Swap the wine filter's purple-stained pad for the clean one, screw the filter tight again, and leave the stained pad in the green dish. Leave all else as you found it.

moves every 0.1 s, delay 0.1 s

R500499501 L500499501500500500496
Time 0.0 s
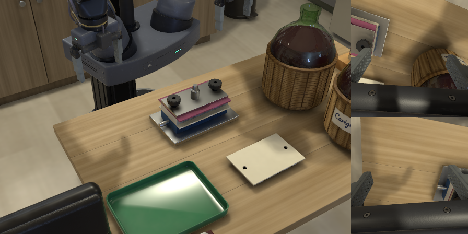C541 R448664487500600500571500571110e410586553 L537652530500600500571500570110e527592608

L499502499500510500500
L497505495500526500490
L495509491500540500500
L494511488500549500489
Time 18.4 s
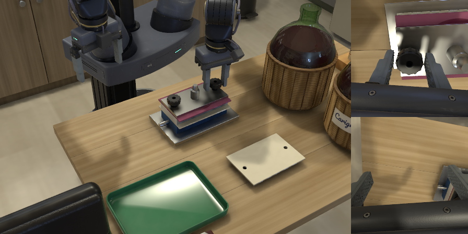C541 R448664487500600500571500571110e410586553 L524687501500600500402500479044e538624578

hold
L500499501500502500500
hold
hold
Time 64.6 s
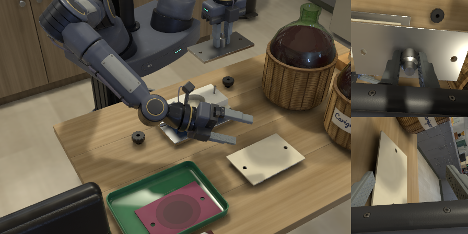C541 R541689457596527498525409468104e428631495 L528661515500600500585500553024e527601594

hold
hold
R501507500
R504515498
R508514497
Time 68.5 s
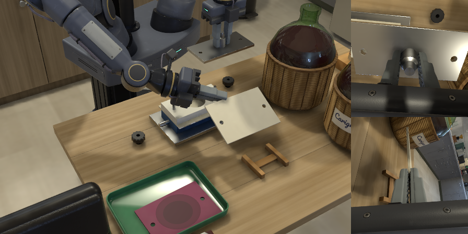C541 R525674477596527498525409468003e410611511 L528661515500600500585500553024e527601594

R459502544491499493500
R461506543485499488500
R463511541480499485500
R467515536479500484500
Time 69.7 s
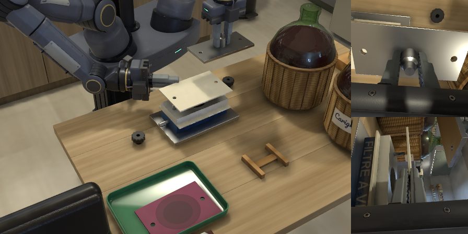C541 R499684502600500494500400501003e389626511 L528661515500600500585500553024e528601594

R499511500
R500511501
R500511501
R500511501
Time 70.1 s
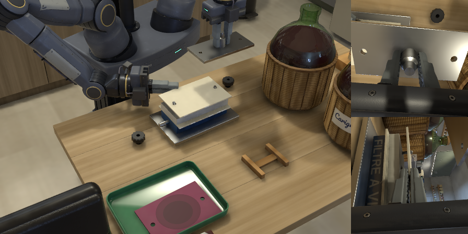C541 R499689502600500495500400500003e389630509 L528661515500600500585500553024e528601594

R500507502
hold
hold
hold
R500499501500500500511
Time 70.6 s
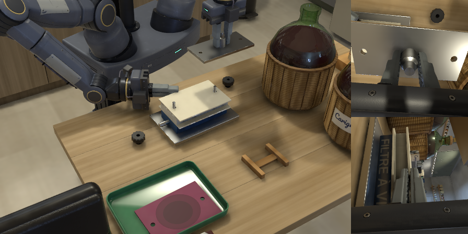C541 R499692502600500495500400500003e388633507 L528661515500600500585500553024e528601594

hold
hold
hold
hold
hold
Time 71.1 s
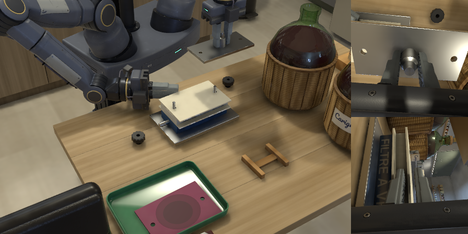C541 R499692502600500495500400500014e388633507 L528661515500600500585500553024e528601594

R494499504 L496500497
R484499509 L490506489
R472500508498500507506 L481514479
R461502503494499518500 L474521470
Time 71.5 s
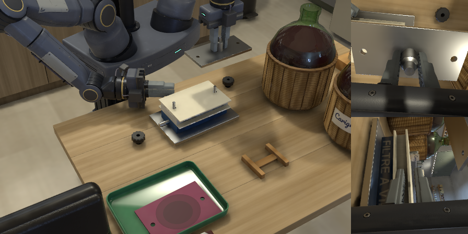C541 R492692504600504495504400501014e386628512 L524665510500600500585500553024e525605588

R456504493490495531516e519424552 L469525465
R455508479488492544500e537423557 L469526464500500499500
R460509469488491547512e545440545 L476523472
R473506465490491541500e537467523 L486516484
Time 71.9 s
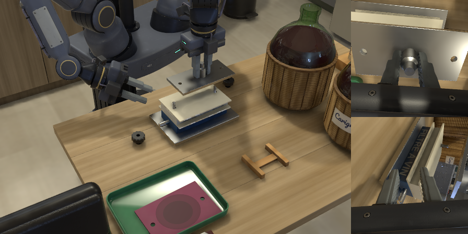C541 R474695496583556500555419520040e399598533 L512677495501600501585499553024e516620573

R482504465491491536500e526486505 L494510493499500500500
R488503466493491533510 L496506497
R495503468495490532500
R501503469496489532500 L500498501
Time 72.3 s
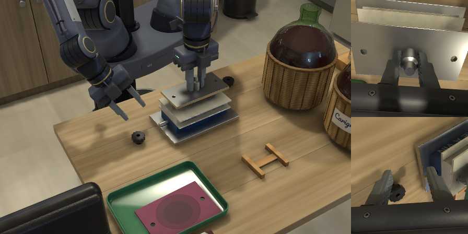C541 R469697481545589501582458538050e409595532 L510682492501600500585499553024e514623571

R503502471497489532505
R506501473497490530500
R508500477498491526500
R505500488499495515500
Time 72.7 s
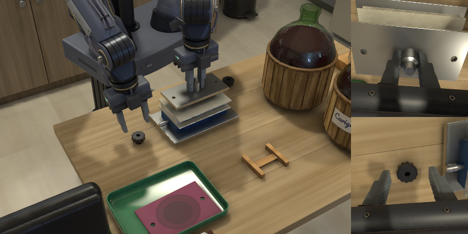C541 R472698469505600500586496551055e423600519 L510682492501600500585499553024e514623571

hold
hold
R500499502500500500500
hold
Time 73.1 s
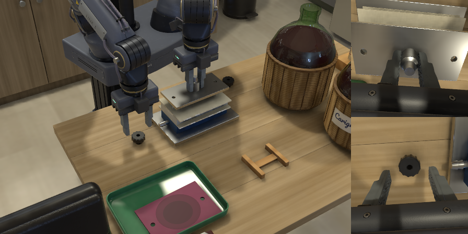C541 R472698468500600500585500552055e425600518 L510682492501600500585499553024e514623571

R500501501
R500506501 L501501502
R500513502 L501506501
R500516502 L501508501
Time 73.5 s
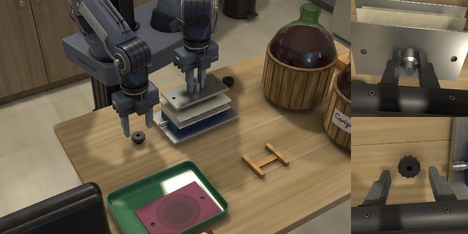C541 R472701468500600500585500553055e425601517 L511683492501600500585499553024e515623571

R499517502 L500508502
R500515502 L500507502
R500513501 L500505502
R500507501 L500502502
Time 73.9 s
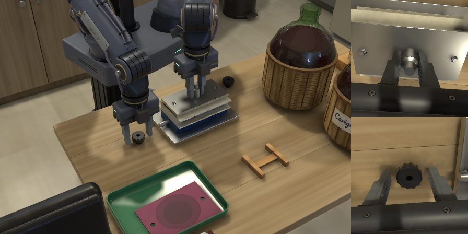C541 R472708468500600500585500553055e427604514 L510688492501600500585499553024e515624570

hold
hold
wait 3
R501498501
hold
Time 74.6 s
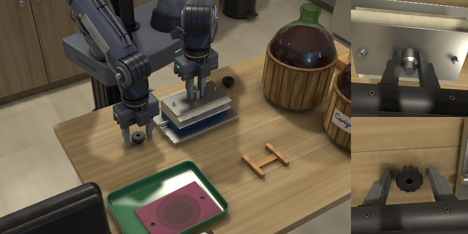C541 R472708468500600500585500553055e427604514 L510688492500600500585500553024e515624571

hold
R500499501500500500467 L500497501500500500526
L500499501
hold
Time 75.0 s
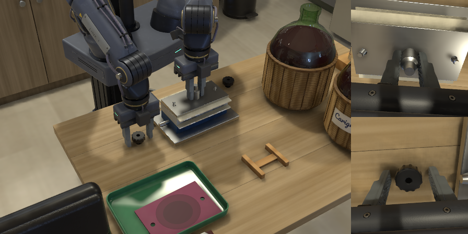C541 R472708468500600500585500553055e427604514 L510689492500600500585500553024e516624570

L500499502
hold
hold
hold
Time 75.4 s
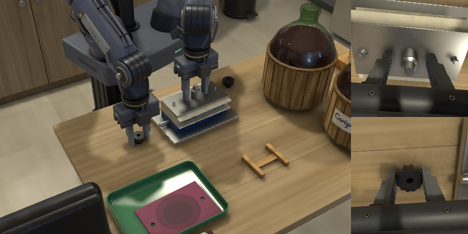C541 R472708468500600500585500553034e427604514 L510688492500600500585500553050e515624570

hold
R500488501500500500490 L500489501
R500478501500497500500 L500477502
R502472503499482500500 L502469505
R505474504500465500500 L506469510
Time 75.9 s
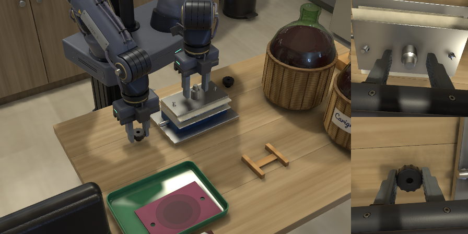C541 R472703468500600500582500557034e425602517 L511682492500600500585500553050e515622571

R506477504500456500500 L516476524
R506480505500453500500e491501501 L526487538500500500503
R506480505499450500500 L532498547
R507480505499449500500 L533509549500500500504
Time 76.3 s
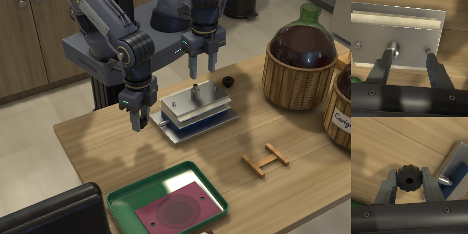C541 R474694470500600500539500592034e423601518 L517674501501600500585500553050e520612580

R508480505500448500500 L532520548
R508481506500448500500 L530528546500500500504
R509484506500448500500 L526535540
R511486508500448500500 L522539533
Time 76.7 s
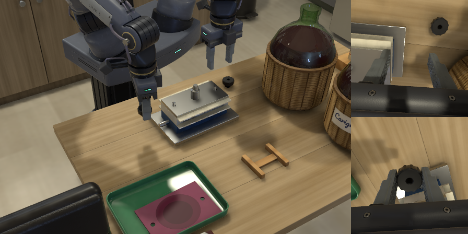C541 R478685472500600500456500590034e420601519 L532684523501600499585500553054e533600599

R513489509500449500500 L516534524
R514490510500449500500e498506493 L510525517
R515492510500449500500 L506513510
R517493511500448499500
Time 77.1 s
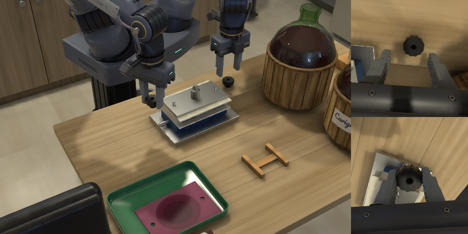C541 R484681476500600500406500534034e420603516 L538698533500600499585500553054e536600601

R517494511500449499500
R516497511500448500500
R516501511500449500500
R516504511500449500500
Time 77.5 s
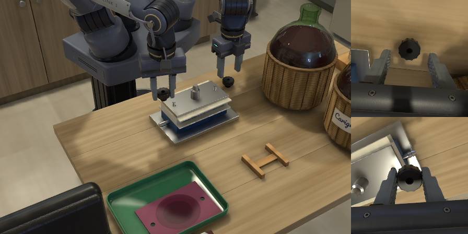C541 R490679479500600500405500468034e421605514 L538698533501600499585500553054e536600601

R513505509500457499500e503514487
R510505507500467499500
R505503504500481500500
hold
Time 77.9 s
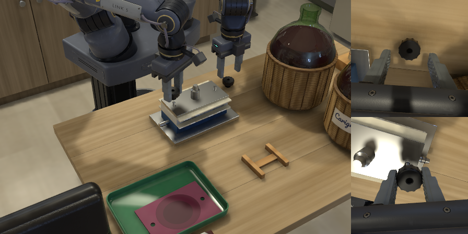C541 R496682483500600501447501415034e423611508 L538698533501600500585500553054e536600601

R500499501500499500500
hold
L500501501
R500504502499500500500 L500509501500500501500
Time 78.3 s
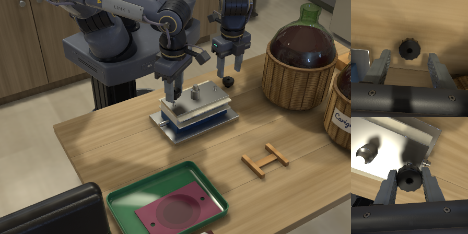C541 R496682483500600501449501414034e423611508 L538698533501600499585500553054e536600601

R500510502 L500519502501500501500
R500512502499500500500 L500523502
R500511501 L500522501
R500508502 L500514501
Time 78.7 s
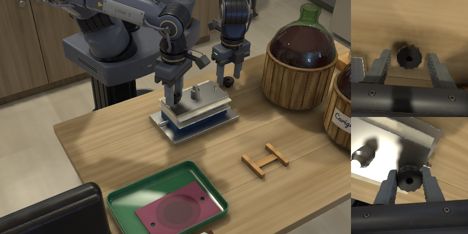C541 R496687483500600500449500414034e423612507 L538707533500600501585500553054e538603597

L500505501
hold
L500499501500500500468
hold
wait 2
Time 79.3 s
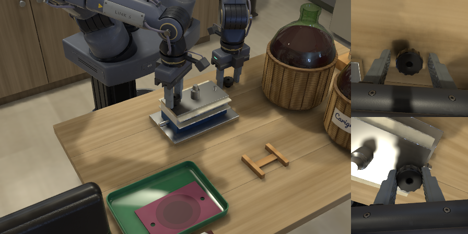C541 R496687483500600499449499414034e423612507 L538708533500600501585500553054e538604597

hold
hold
hold
hold
R501501502500523500500 L500489501499500500490
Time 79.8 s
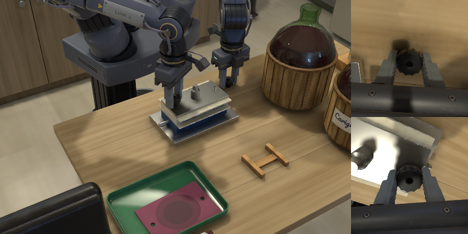C541 R496687483500600499449499414034e423612507 L538708533500600501585500553034e538604597

R501501502500547500500 L500478501
R501501502500557499500 L500468501
R501501502500557499500 L500464501
R501501502500558500500e506494505 L500461501
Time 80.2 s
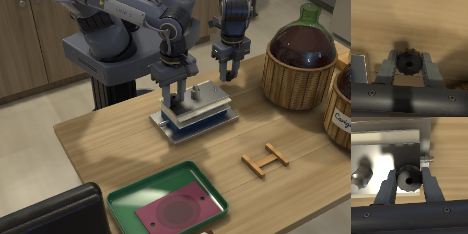C541 R496687483500600499408499462034e426607511 L538698533500600500585500553034e536600602

R501501502500557500500 L500463501
R501501501500556500500 L500469501
R501501501500557500500 L500476501
R501501501500557500500 L500487501
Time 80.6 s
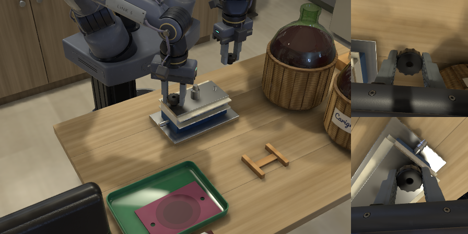C541 R496687483499600500410499543034e428604514 L538684533500600500585500553034e535596606

R501501501500557500500
R501501501500557500500
R501501501500558500500
R501501501500557500500e506496504
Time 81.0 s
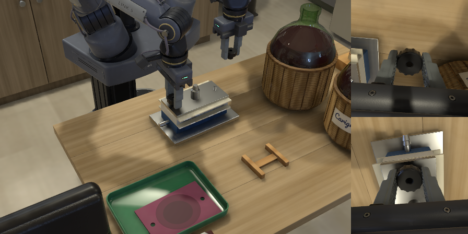C541 R496687483500600501471499596034e431601517 L538682533500600500585500553034e535596607

R501501501500557500500
R501501501500558500500
R501501501500558500500 L500499501
R501501500500558500500
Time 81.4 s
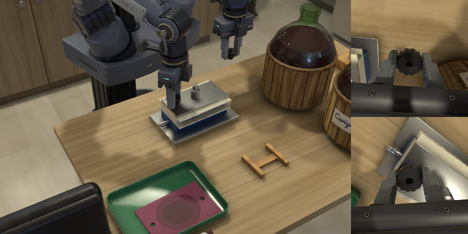C541 R496687483500600501551499586034e433599520 L538682533500600500585500553034e535596607

R501501500500558500500
R501501500500557500500
R501501500500558500500e506498504
R501501501500558500500
